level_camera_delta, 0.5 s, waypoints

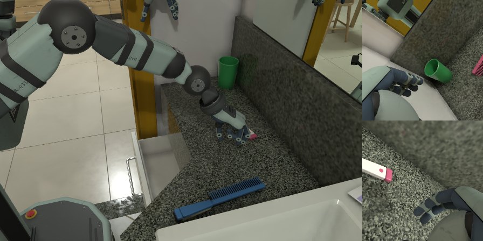R 133 506 552, 0 100 -1, 99 0 -17, 34, tips 13 16 104, 20 63 105, 5 62 105, -8 34 55. L -64 282 843, 0 100 0, -96 0 -27, 81, tips 13 10 103, 18 -89 104, 3 -89 105, -11 -90 102. Camera 1362, 0 63 78, 100 0 0

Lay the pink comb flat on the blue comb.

R544505604500434500501t500500500i500500500m500500500r500500500 L500500500500500500500
